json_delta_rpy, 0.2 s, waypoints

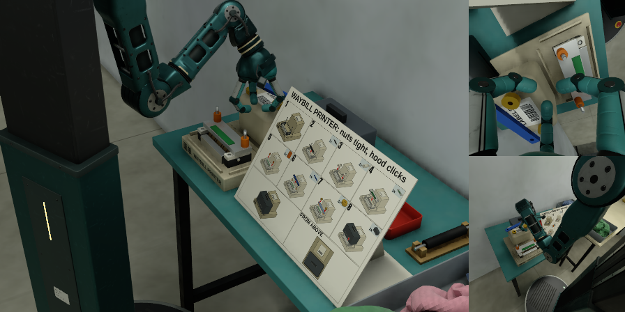R 370 -144 165, 0 0 -100, -21 98 0, 31, tips 0 -25 136, 20 12 136, -21 12 136. Base. Camera -843 -955 994, 68 49 -55, 59 -81 0

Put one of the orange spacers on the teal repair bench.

{"arm": {"position": {"x": -33.8, "y": -1.0, "z": -31.1}, "rotation": {"roll": 0.0, "pitch": 0.0, "yaw": -1.0}, "grip": 0.22, "thumb": {"thumb_x": 0.0, "thumb_y": 0.0, "thumb_z": 1.0}, "index": {"index_x": 0.9, "index_y": 0.9, "index_z": 0.4}, "middle": {"middle_x": 0.0, "middle_y": 0.0, "middle_z": 1.0}}, "base": {"forward": 0.1, "left": 0.0, "turn_left": 0.0}}
